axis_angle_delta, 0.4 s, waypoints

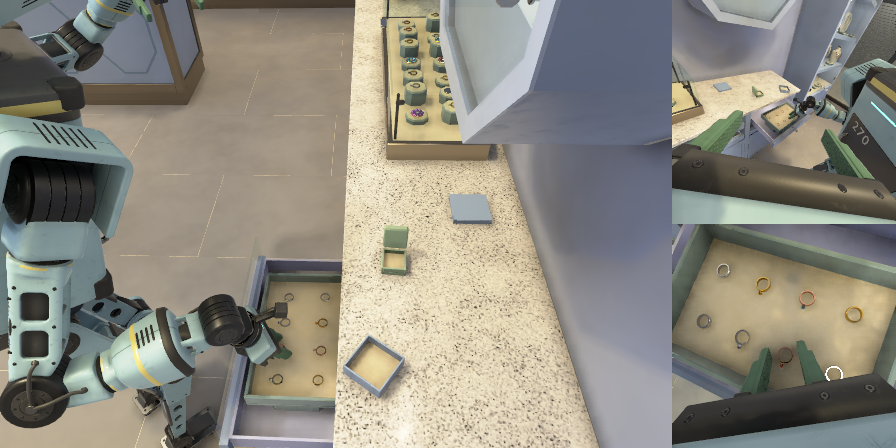R 243 -453 783, 46 -9 -88, -20 -98 0, 36. L 448 110 1278, -13 -93 -33, -99 12 4, 110. Camera 11 -922 1688, 45 52 -72, 74 -67 -3

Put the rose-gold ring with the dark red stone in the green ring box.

right position: 0.0 0.0 -0.3; rotation: -0.34 -0.70 -0.63 0.1
left position: 0.0 0.0 0.0
